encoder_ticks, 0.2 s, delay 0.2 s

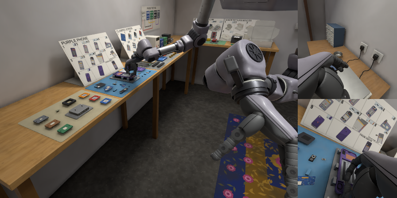R joints -15 28 95 -9 -64 78, 370 -517 42, 6 1 -100, 46 -89 1, 0, tips 15 36 108, 22 55 110, 5 44 64, -12 41 58, -27 39 52. L joints -9 3 116 -46 -91 126, 386 430 206, 60 28 -75, 47 -88 5, 96, tips 15 12 123, 26 -105 124, 5 -106 125, -16 -106 122, -40 -102 103. Torso joints 781. Base. Camera 609 565 457, -28 -83 -48, -95 32 -1
1875,2365,3133,1941,1320,2940,0,15,36,108,22,55,110,5,44,64,-12,41,58,-27,39,52,1948,2086,3372,1527,1011,3486,96,15,12,123,26,-105,124,5,-106,125,-16,-106,122,-40,-102,103,781,0,0,2048

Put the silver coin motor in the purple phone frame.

1888,2346,3113,1933,1329,2919,0,16,40,106,22,51,107,5,44,64,-11,41,58,-27,39,53,1948,2086,3372,1528,1010,3486,96,15,12,123,26,-105,124,5,-106,125,-16,-106,122,-40,-102,103,781,0,0,2048
